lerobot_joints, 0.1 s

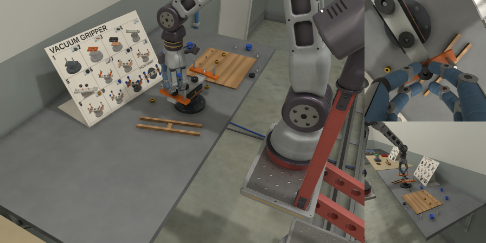R joints -3 11 120 0 48 -141, 722 22 136, 0 0 -100, -81 59 0, 9, tips 18 -13 147, 18 13 147, -18 12 147, -18 -13 146. Torso joints 379. Base. Camera 270 809 750, 36 -67 -65, -88 -47 0
{"j1.pos": -2.9, "j2.pos": 11.2, "j3.pos": 120.4, "j4.pos": 0.2, "j5.pos": 48.2, "j6.pos": -141.2, "grip.pos": 7, "thumb_x.pos": 18.3, "thumb_y.pos": -12.6, "thumb_z.pos": 146.7, "index_x.pos": 18.4, "index_y.pos": 12.6, "index_z.pos": 146.5, "middle_x.pos": -18.4, "middle_y.pos": 12.4, "middle_z.pos": 146.9, "ring_x.pos": -18.4, "ring_y.pos": -12.7, "ring_z.pos": 146.3, "t1.pos": 379.3, "forward.pos": 0.0, "left.pos": 0.0, "turn_left.pos": 0.0}

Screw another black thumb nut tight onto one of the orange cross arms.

{"j1.pos": -2.9, "j2.pos": 12.0, "j3.pos": 120.9, "j4.pos": 0.2, "j5.pos": 47.1, "j6.pos": -162.7, "grip.pos": 7, "thumb_x.pos": 18.2, "thumb_y.pos": -12.5, "thumb_z.pos": 146.3, "index_x.pos": 18.4, "index_y.pos": 12.7, "index_z.pos": 146.5, "middle_x.pos": -18.4, "middle_y.pos": 12.6, "middle_z.pos": 146.1, "ring_x.pos": -18.4, "ring_y.pos": -12.8, "ring_z.pos": 146.2, "t1.pos": 379.3, "forward.pos": 0.0, "left.pos": -0.2, "turn_left.pos": 0.0}
